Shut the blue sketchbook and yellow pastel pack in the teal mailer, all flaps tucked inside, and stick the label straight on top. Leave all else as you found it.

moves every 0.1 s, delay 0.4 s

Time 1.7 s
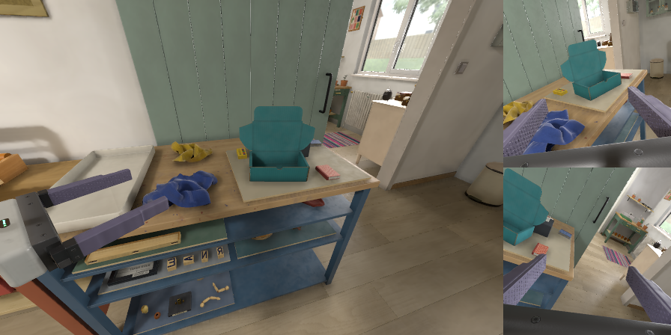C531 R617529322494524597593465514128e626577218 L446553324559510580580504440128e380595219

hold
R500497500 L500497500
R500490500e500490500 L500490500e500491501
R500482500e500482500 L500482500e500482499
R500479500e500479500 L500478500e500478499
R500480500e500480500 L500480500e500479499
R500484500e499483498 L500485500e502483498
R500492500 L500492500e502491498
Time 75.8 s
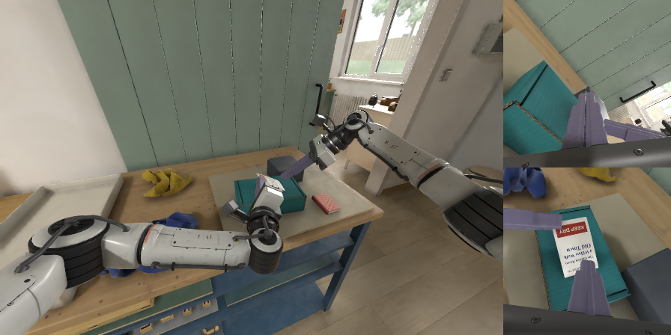C531 R522587382434573514522500598000e587552302 L503584373502511599541409509000e429563297

R499509500 L499504499
R500506500
R501506500 L500501500500499500514
hold
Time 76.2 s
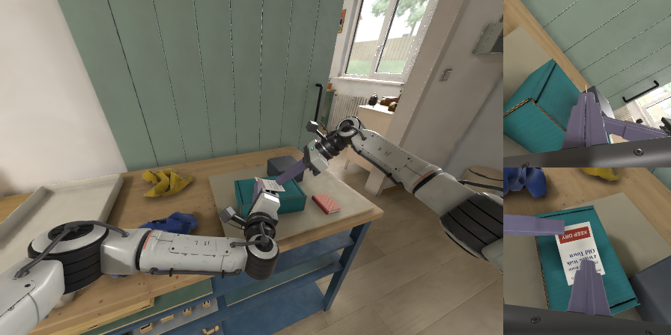C531 R518591381434573514521500598000e587554301 L502587373501511599541409509000e428565296

hold
hold
hold
hold
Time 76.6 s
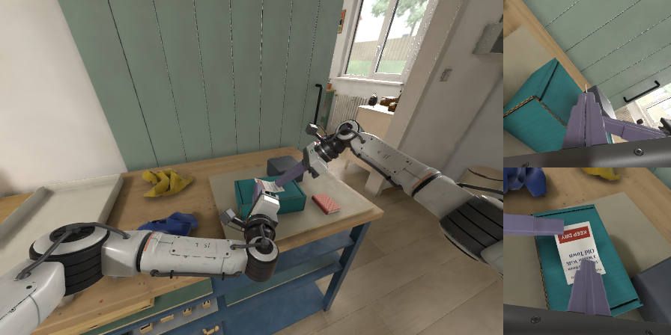C531 R518592381433573515521500598000e587556301 L501588373501511599541409509000e428566296

L498499500
L496497500
L488496498e487494500
L481497496499500501500e481490500
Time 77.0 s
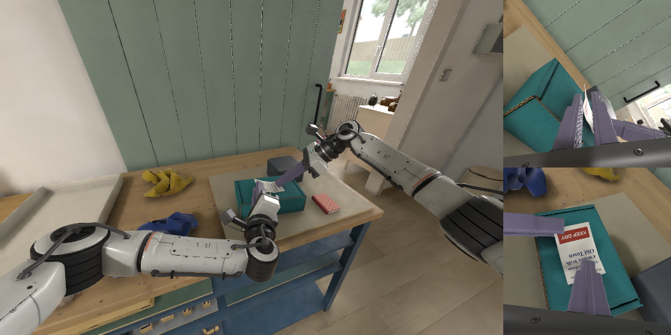C531 R518592381433573515521500598000e587556301 L501588373501511599541409509014e428566296

L477501501495500506500e478489499
L477504505491501510500e480486499
L480507507488501513500
L482508508488501514500
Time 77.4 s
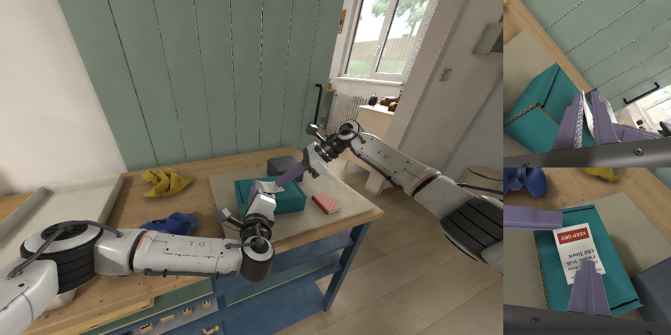C531 R518592381433573515521500598000e587556301 L498587372501511599541409510014e426565296

L483508509488501514500
L482508509488500513500
L480509509487499514500
L477511508487499515500
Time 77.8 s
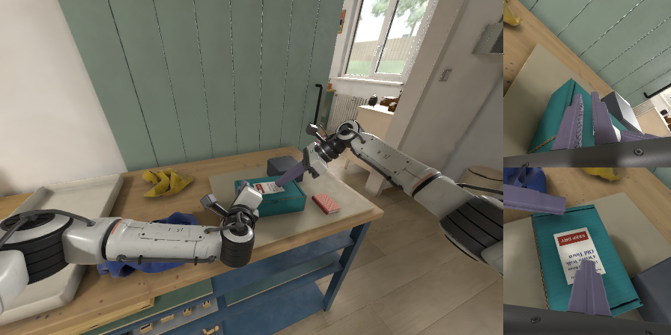C531 R518592381433573515521500598000e587556301 L489589374499525597555419521014e417559296

L476513508487500515500
L474516508487499515500
L475522508486498515500
R503505502 L477529507487498514500
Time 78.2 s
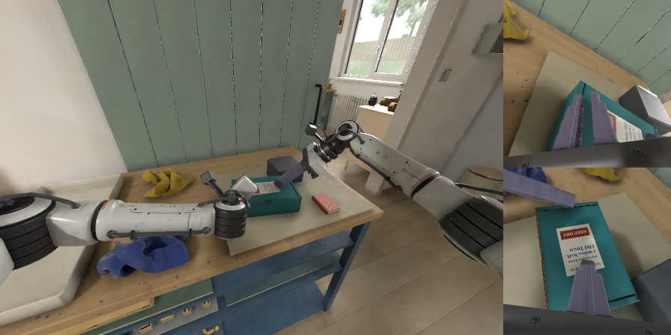C531 R517592381433572515521500598000e586556301 L482591377494541591570437532013e414551297

L484539505490498509500
L490547502
L495550500
R499505504499500500500 L499505504499500500500
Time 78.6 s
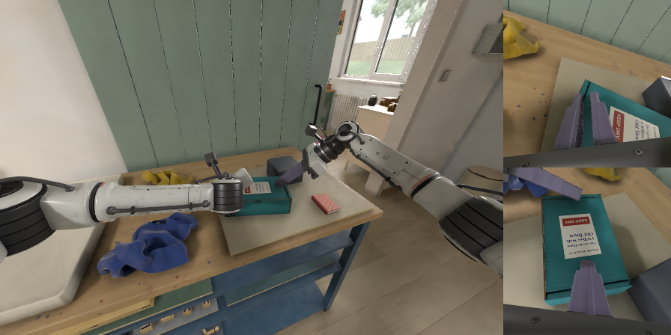C530 R518592381433573515521500598000e586556302 L475592381487552584582458539012e415545298

hold
hold
hold
R500502501
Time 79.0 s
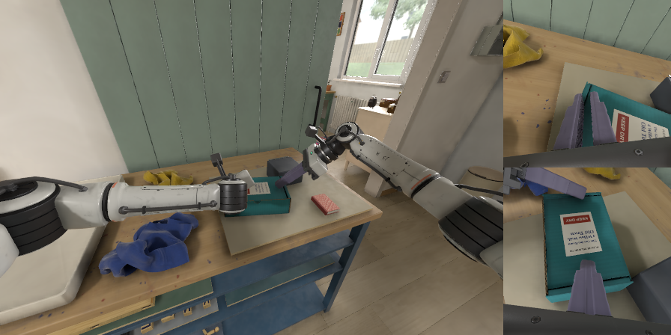C530 R518593382433573515521500598000e586556303 L475593383482550585584463539012e418546299

R500501501
R500498501 L497505501498501500500
R500494501 L495502501497504501500
R500491501 L492499501495508503500
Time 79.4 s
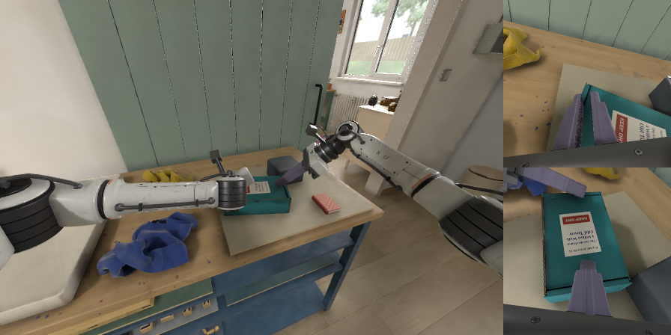C531 R518592381433573515521500598000e586556301 L475591383483550585584462539014e417544298

R499491500 L489498502494511504500
R500494500 L490496502494514504500
R500498500 L490499502494516505500
L489501502494516506500
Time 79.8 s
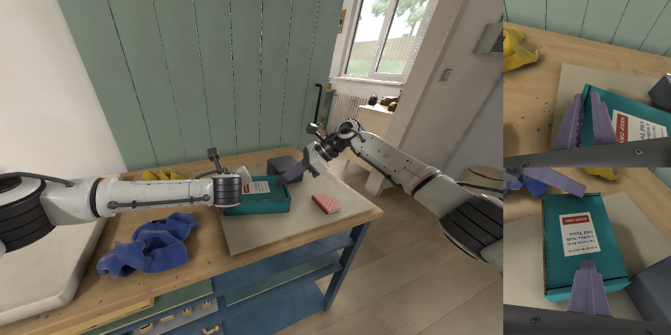C531 R518591381433573514521500598000e586555301 L474591382487553584586465536014e415543297

L488502501493516506500
L488505501493516505500
L490510501494514505500
L496520501496508503500
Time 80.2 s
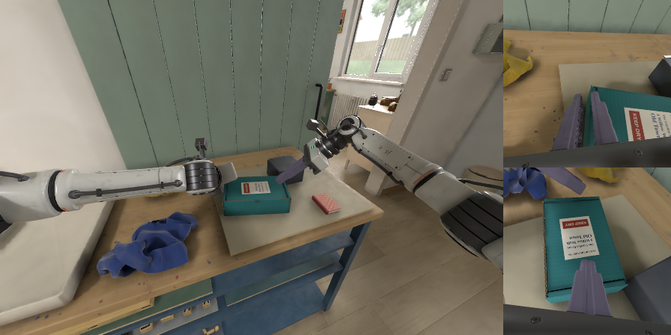C531 R518589381433573514521500598000e586554301 L469590383500560580595474519014e405540293

L504527501499503501500
L512520500
L516507501
L517500501
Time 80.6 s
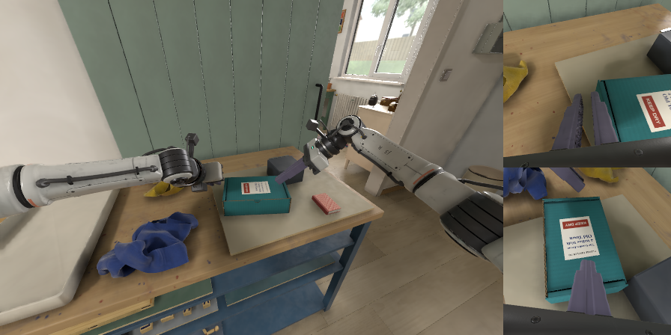C531 R518589381433573514521500598000e587554301 L464593384512567573598482500014e398537289

L516500501
L512500501
L507500500
hold
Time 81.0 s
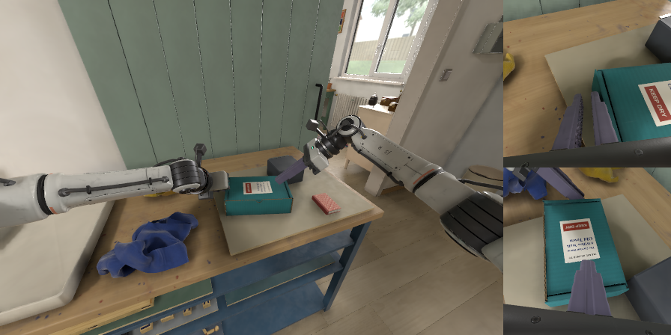C531 R518589381433573514521500598000e586554301 L470600384513568572598483499014e401541291

L501501500
hold
hold
R499501500500502500500
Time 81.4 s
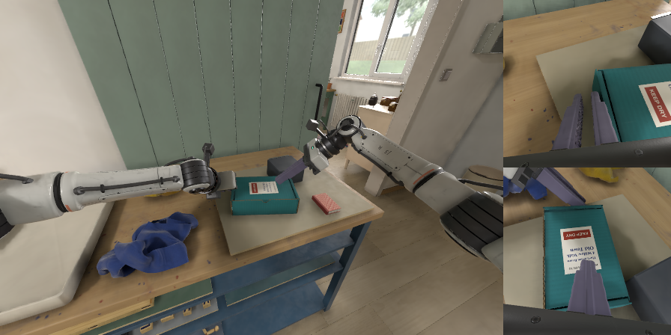C531 R518589381433573514521500598000e586554301 L474600384513568572598483499014e405541293

R497502500500504500500
R494503499500508500500
R492505499500511500500 L500500500
R494507499500509500500
R496508500500506500500
R498506500
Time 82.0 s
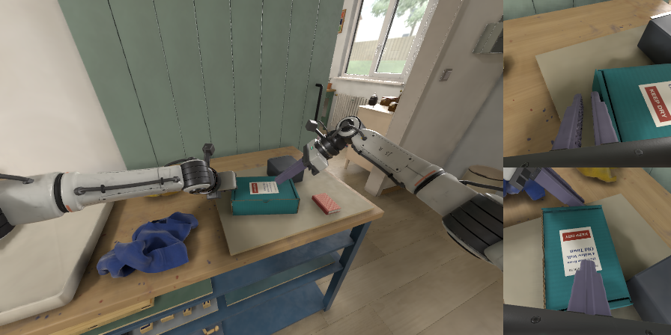C531 R517589381434573516524500597000e588555301 L474600384513568573598483499014e405541293

R499504499
R497503500500500500500
R494503499
R488503499
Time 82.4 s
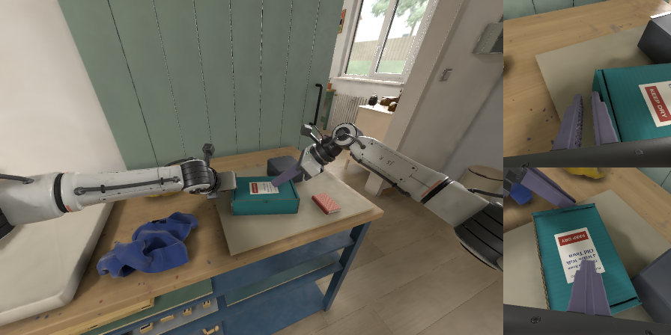C531 R515592381437573525537500593000e592557298 L474600384513568572598483499014e405541293

R482503499
R477503499
R475503499
R474502499
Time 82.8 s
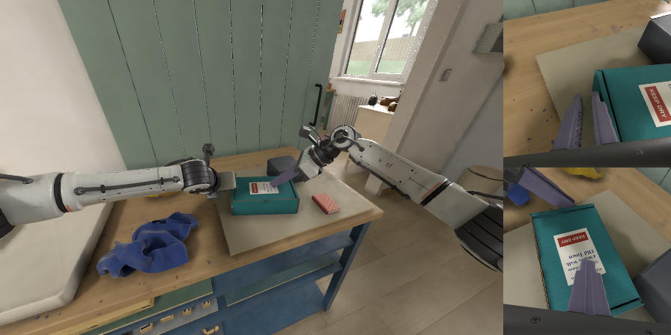C531 R514592381437573526538500593000e592558298 L474600384513568573598483499014e405541293

R475502499
R477502499
R480502499
R485502500
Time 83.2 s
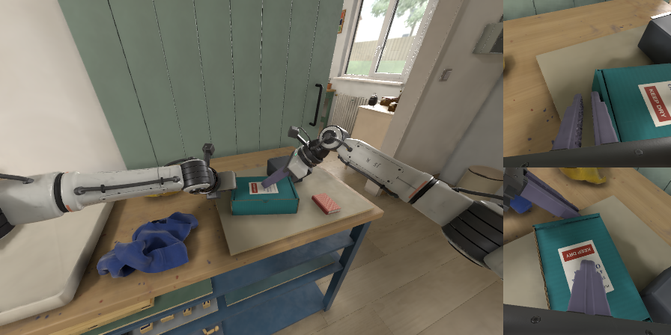C531 R505592381437573526538500593000e587557301 L474600385512568573599483499014e405541293

R490502500
R496502500
hold
hold
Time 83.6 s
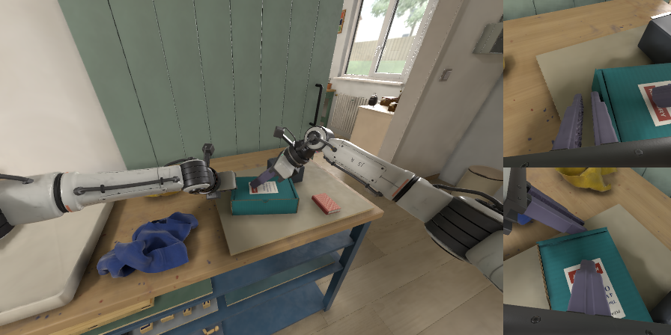C531 R496592380437573526538500593000e582557303 L474600385512568573599483499014e405541293

hold
R500496501 L496498500500501500500e496495498
R502489500500500500540 L493493500500502500500
R509476498500501500540 L492480501
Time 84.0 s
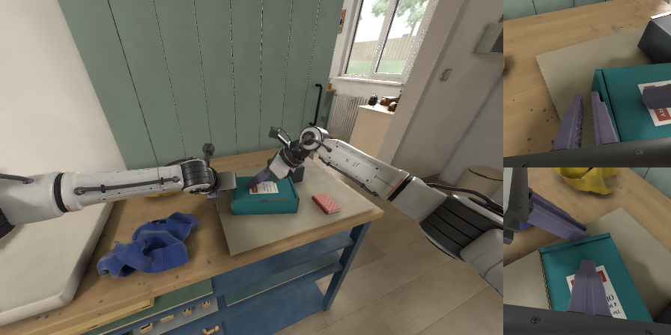C531 R493592380437573526538500593000e580557303 L474600384513568573598483499014e405541293

R519469494500503500540 L494468500500501500540
R531471488500505500540 L491461495499501500540
R540477482500505500540 L487459491499500500540
R543479480500506500526 L484462489500500500540
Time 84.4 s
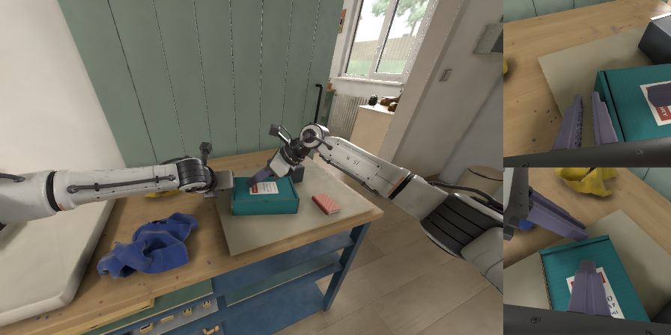C531 R494590379437573526538500593000e581556303 L472598384514568572598483497014e403540292

R543480480499506500500 L484470488500500500540
R540481481499505500500 L488480490500500500519
R536483483500505500500 L493489494
R526488488500504500500 L497495498
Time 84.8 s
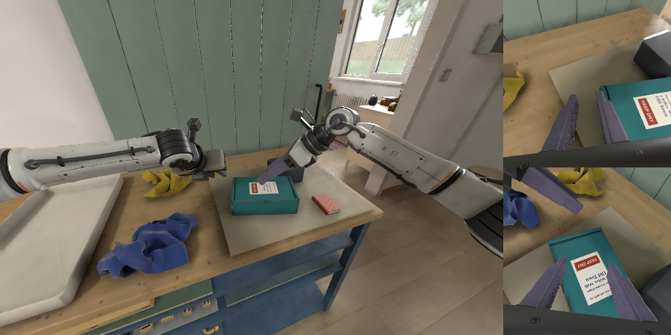C531 R508578374439573531545500590070e593552299 L468581382515568572598483497040e399532289

R515493493499502500500
R507497497
hold
hold
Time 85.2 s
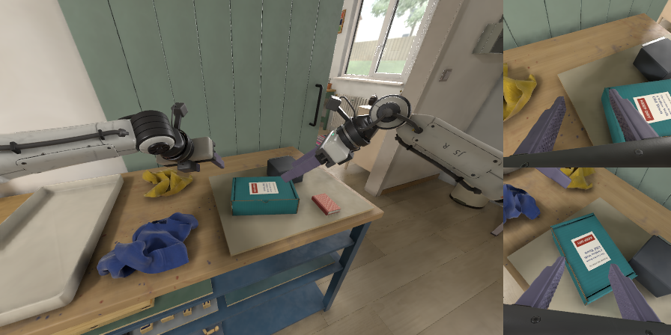C531 R525570366442573536552499585070e608549289 L463573378515568572598483496070e393528285

hold
hold
hold
hold
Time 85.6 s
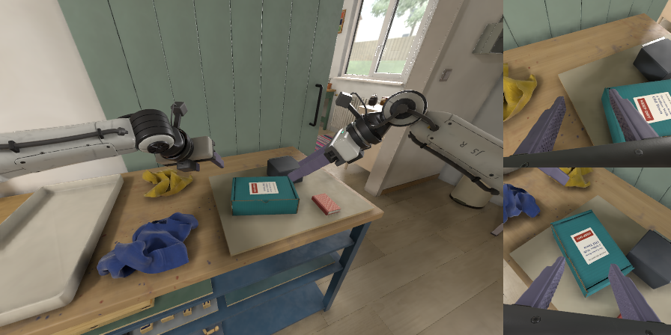C531 R528569365442573536553500585070e611549286 L463573378515568572598483496070e393528285

hold
hold
hold
hold
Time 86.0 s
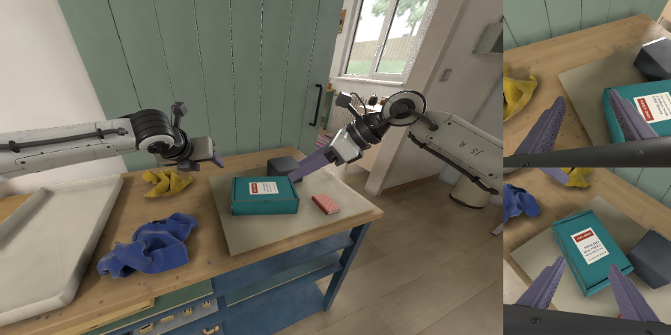C531 R528569365442573536553500585070e611549286 L463573378515568572598483497070e393528285

hold
hold
hold
hold
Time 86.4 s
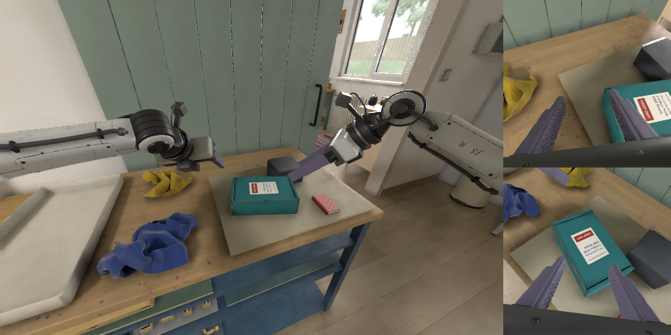C531 R528569365442573536553500585070e611549287 L463573378515568572598483497070e393528285

done
